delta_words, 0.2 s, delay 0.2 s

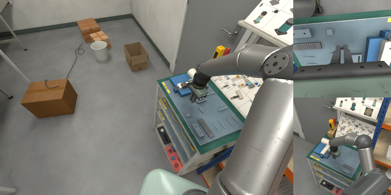R 262 623 478, 0 100 -1, -36 1 93, 8. Camera 1546, 0 78 62, 100 0 0

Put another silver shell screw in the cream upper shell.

R left 16 up 1 away 100 tipaway 0 close 1
